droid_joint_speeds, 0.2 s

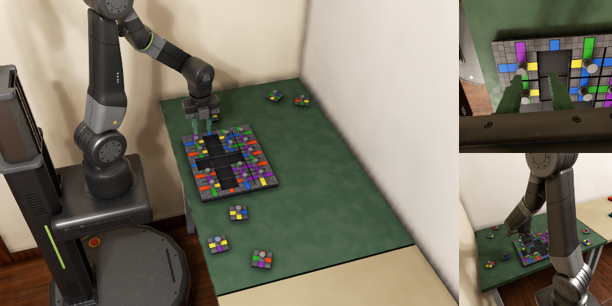R joints -25 21 114 0 45 -66, 385 80 74, 0 0 -100, 100 2 0, 34. Torso joints 389. Base. Camera 143 -1078 1079, 20 70 -69, 96 -28 0

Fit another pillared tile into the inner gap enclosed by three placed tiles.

[-0.36, 0.24, -0.39, 0.00, 0.15, 0.36, 0.69, 0.000, 0.000, 0.000, 0.00]
